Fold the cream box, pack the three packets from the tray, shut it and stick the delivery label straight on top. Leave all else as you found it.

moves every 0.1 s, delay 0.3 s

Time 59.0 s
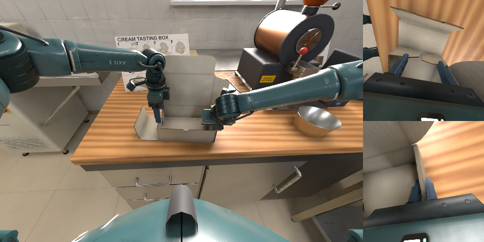C544 R535595355501583556600501496014e596516302 L481586357500600503503497600075e425515308 E500544

R504508501498500497497
R505511501498500495500
R504510501
R504509501
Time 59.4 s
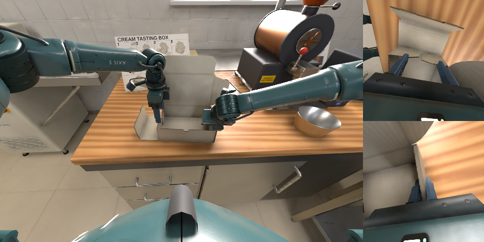C544 R535596355501583556600501496014e596516302 L481586357500600503503497600075e425515308 E500544

hold
R504507501498501499497
hold
hold
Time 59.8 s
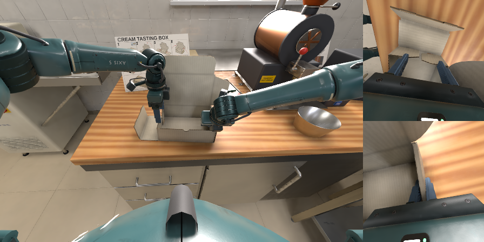C544 R535597355504583556600498497012e595517303 L481586357500600503503497600075e425515308 E500544

hold
R504510501498500496500
R505515501498500493500
R505518501498500492500
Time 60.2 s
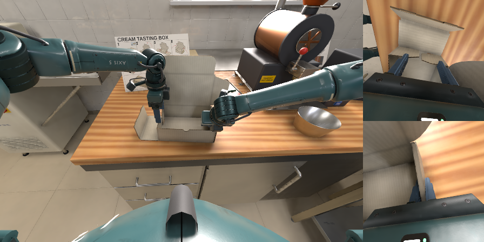C544 R535597355503583556600498496010e595517302 L481586357500600503503497600075e425515308 E500544

R505520501498501492500
R505520501
R505520501498501494524 L499512499
R507519501498501491500 L497500495496502501500
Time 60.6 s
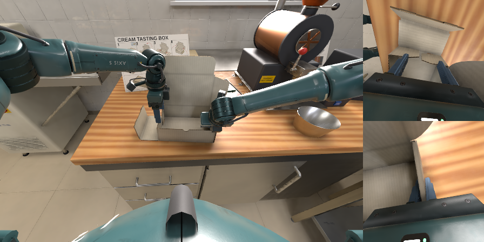C544 R536598355507583556600494497012e593517304 L481586358500600503503497600075e425515309 E500544

R508517501498502487500 L495488492496504501497
R508514502 L490483494498509500500
R505514503501501495500 L485487497499515500497
L482494499499518500500
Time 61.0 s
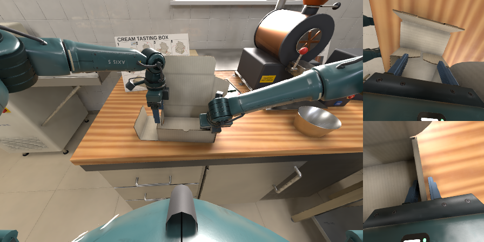C544 R536599355511583554599488498025e591517304 L480585356500600501504499600075e425515308 E500544

L482497500499519500497
L482497500499519500500e486496493
L482498500499519500497e487498494
L483498501499519500500e487500494
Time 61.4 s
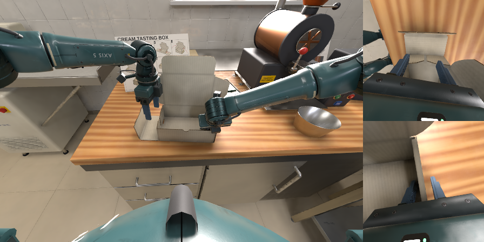C544 R537599355517583553598481497036e588516306 L474580354500600500524500597069e419513305 E500544

L483499501499518500497
L484500501500518500500
L484501501500519500497
L485502502499519500500
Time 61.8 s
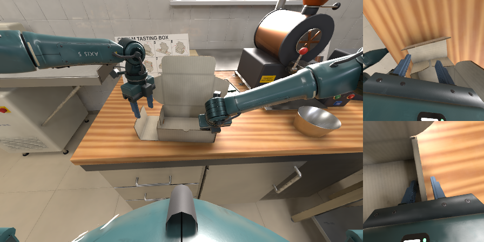C544 R537599355517583553598481498036e588516306 L466578353500600500553500585060e413512303 E500544

L486502503499518500497
L486503503499518500500
L487504503499519500497
L487504503499519500500
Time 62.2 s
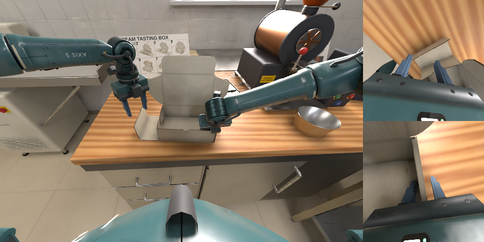C544 R537599355517583553598481498036e588516306 L459578353500600500574500567054e408513300 E500544

L487504504500519500497
L487504504500518500500
L488505504499518500497
L487505504499519500500
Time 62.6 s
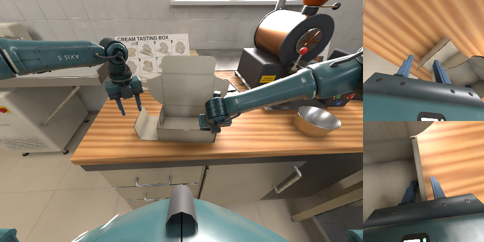C544 R537599355517583553598481498036e588516306 L453578353500600500590500543048e404515299 E500544

L488507504500519500500
L490511504500518500500e496503498
L492517504499517500500
L499527503499511500500
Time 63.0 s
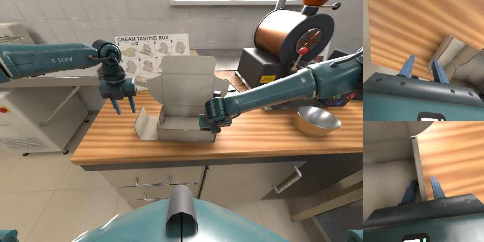C544 R537599355517583553598481498036e588516306 L448580354500600500599500517045e401517297 E500544

L507537502500505500500
L512541501
L512538501
L510528501
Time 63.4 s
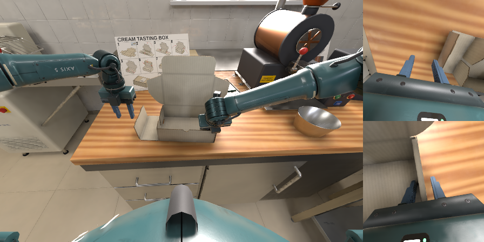C544 R537599355517583553598481498036e588516306 L446588355500600500600500497045e400520297 E500544

L508517501
L509509501
L511504501
L509502501
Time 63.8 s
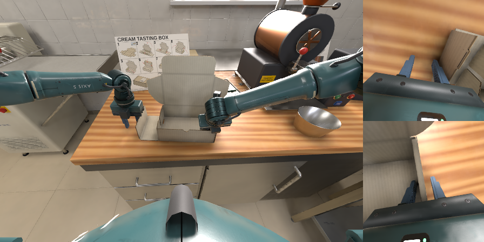C544 R537599355517583553598481498036e588516305 L450602354500600501600500496045e403527300 E500544

hold
hold
L505497501
L505492501499501498500
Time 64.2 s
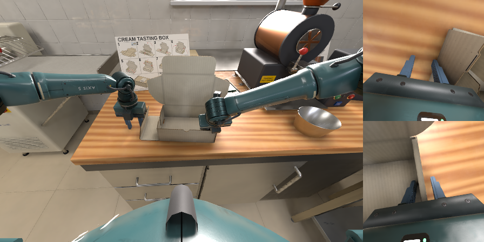C544 R537599355518583553598481498036e589516306 L453603354499600501600501496043e405528301 E500544

L507487501499500493500
L509486501500500487500e488497492
L513486501501500482500
L517487501503500481500
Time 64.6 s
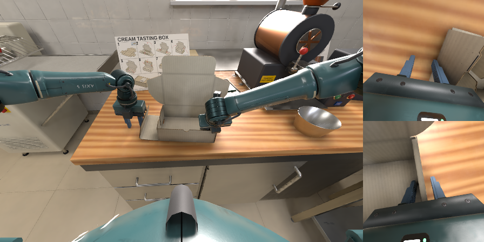C544 R537599355517583553598481498036e589516305 L453600354500600500600500496043e404527301 E500544

L519488501505499481500
L521490501507498481500
L522492501509496482500
L522492501510495485500
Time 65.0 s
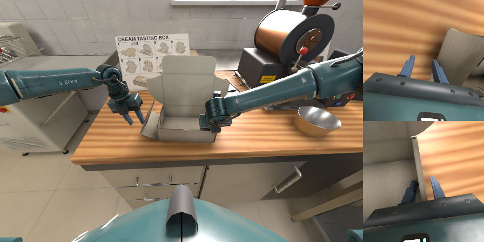C544 R538599355518583553598481498036e589516306 L456594354523597504597477496043e398527297 E500544

L522489501511495489500
L523487501512494492505
L525487502513493495500
L526489502513493498500e504489503
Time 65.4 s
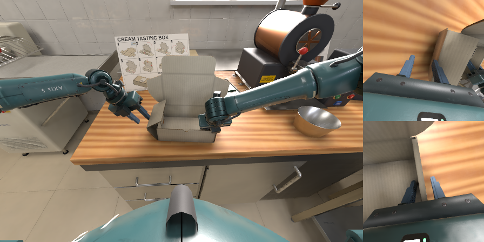C544 R537599355518583553598481498036e588516306 L465589354544588519590456497045e390530290 E500544

L527496504512493500500
L525501507511494502504
L521507508508496504500
L518510508506497505500
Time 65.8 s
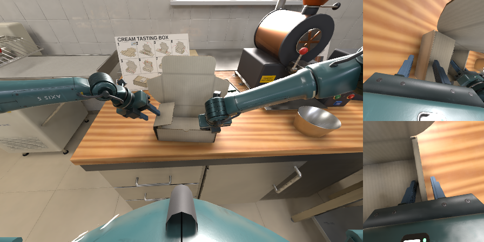C544 R537599355518583553598481498036e588516306 L475583354546579540587452496050e389528289 E500544

L514514506505498508500
L510517505503498511490
L505520503501499514500
L502521501500500516490
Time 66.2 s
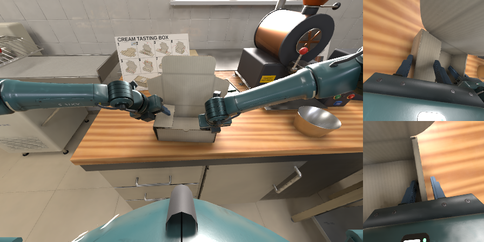C544 R537599355518583553598481497036e588516306 L484586356538577552590458496054e396527295 E500544

L500522501500501517485
L498519501500501517490e526494513
L496515501499501515490
L492510502499501512490
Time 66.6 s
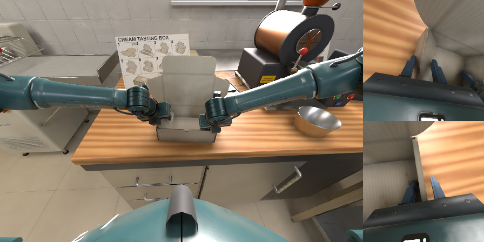C544 R538599355518583553598481497036e589516306 L484592357519581555598479497036e405526302 E500544

L492507502499500507490
L494506501499500503490
hold
L497505501499499501500
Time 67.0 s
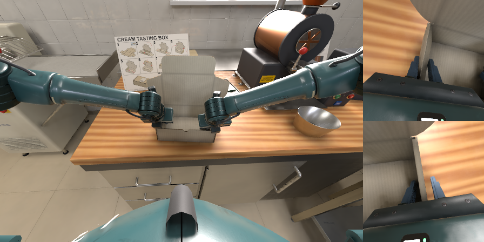C544 R537599355518583553598481497036e588516306 L482596357504583556600498496023e413524306 E500544

hold
L498504501499499501496
hold
L498504501
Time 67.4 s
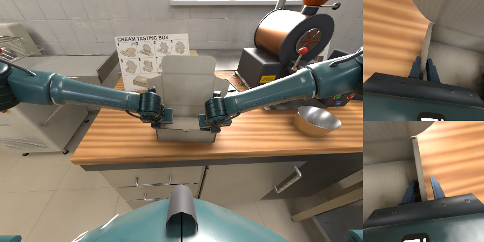C544 R537599355518583553598481497036e588516306 L481596357503583556600499495016e413524306 E500544

hold
hold
L497507501499500503500
L497510501499500505500
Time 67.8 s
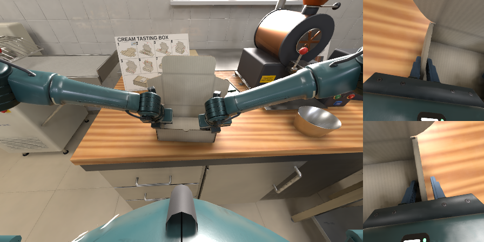C544 R537599355518583553598481497036e588516306 L481596357503583556600499496015e413524306 E500544

hold
L497510501
hold
hold
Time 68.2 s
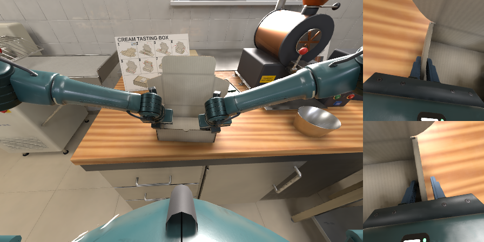C544 R537599355518583553598481497036e588516306 L481597357501583556600502495015e414524306 E500544

hold
L498507501498499502497
hold
hold
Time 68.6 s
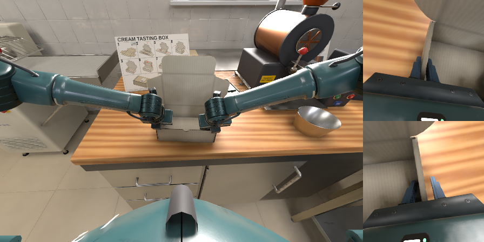C544 R537599355518583553598481497036e588516306 L481597357501583556600502495014e414524306 E500544

hold
hold
hold
L499506501499500502497
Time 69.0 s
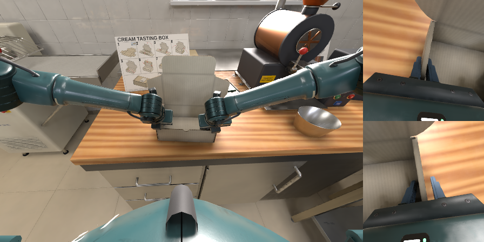C544 R537599355518583553598481497036e588516306 L481597357501583556600502496013e414524306 E500544

hold
hold
hold
hold
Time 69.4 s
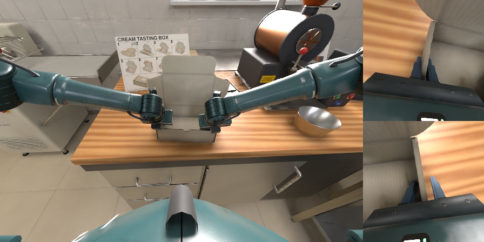C544 R537599355518583553598481497036e588516306 L481597357500583556600503496012e414524306 E500544

hold
L499510501499499504500
L498514501499499506500
L498518501499499508500
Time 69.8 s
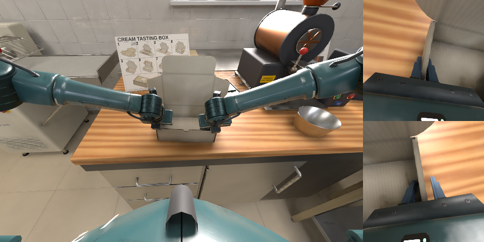C544 R537599355518583553598481497036e588516306 L481597357500583556600503495011e414524306 E500544

L498520501499499508500
L498520501498499506507
R503512502 L498520501498499506523
R502501502502501501500 L496520501499498510500
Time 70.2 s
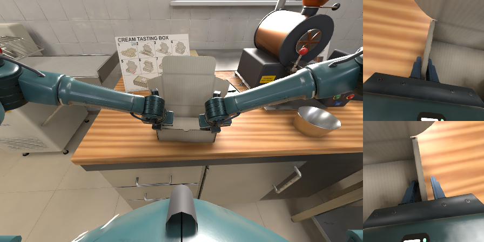C543 R537599355518583553598481497036e588516306 L480598358496582557600508495013e416524307 E500544

R501486502501501504500 L494515502501498512500
R500470498496501508500 L496514502501499509500
R499460493491502511528
R502460490488504512500
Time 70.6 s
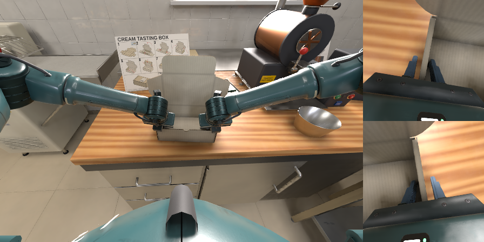C544 R537599355517583553598481497037e589516305 L480600357492583555599513495031e419524308 E500544

R507465489488507511500
R518477490491511509500e523491481
R528487490493515507500 L498512502
R533494490495517506500 L498500502502498500500
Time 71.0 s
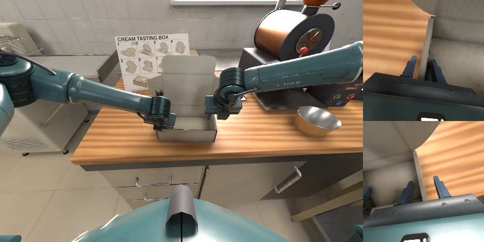C544 R538582350505591541600498494055e598509299 L479600357487583555598519494036e421523308 E500544

R534495491495518506500 L499486501500498496500
R535495490495519506500 L501469497496498493500
R533494488496518505500 L501459491490498491497
R533495488496518504500 L498459487487496490500
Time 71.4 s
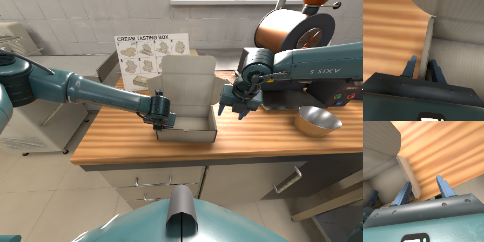C544 R547576346502595533597506476065e608507290 L479599356487583554598519495036e421523308 E500544

R533496488496518504500e518504478 L494464486486494489500
R533498488496518503500e517504478 L486474485488490490497
R533498487496519503500e517506477 L478483485490486491500
R533498487497519503500e515508478 L475488485491485492497
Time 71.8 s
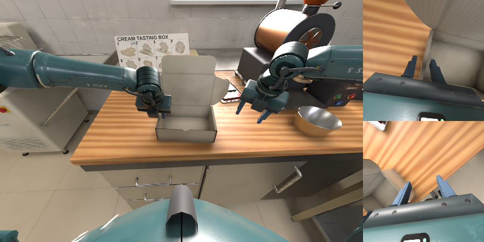C544 R562574341502597526586512450065e618510280 L479584353496590544600506497033e413516303 E500544

R533499487497519502500 L473489485492484493500
R532500486496518502500 L474489486492483493497
R532499487496518502500 L475489487492483493500
R533499487496519502500 L477490490492484494497
